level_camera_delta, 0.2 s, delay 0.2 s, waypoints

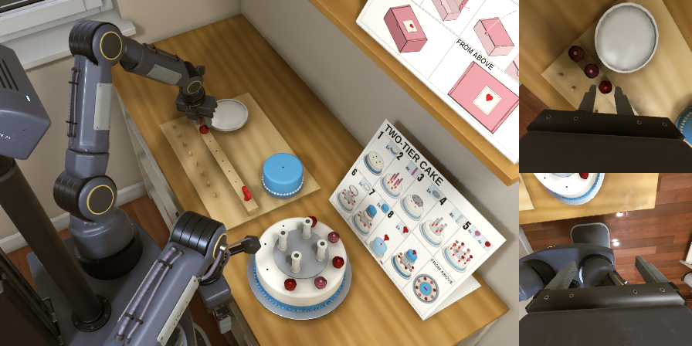R -101 906 416, 0 100 0, 47 0 -88, 110. L -189 1149 1115, 7 97 22, 96 -1 -30, 34. Base. Camera 1238, -1 78 62, 100 1 0

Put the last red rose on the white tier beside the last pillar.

R500500499500500500500 L502526501500500500500 B500500500
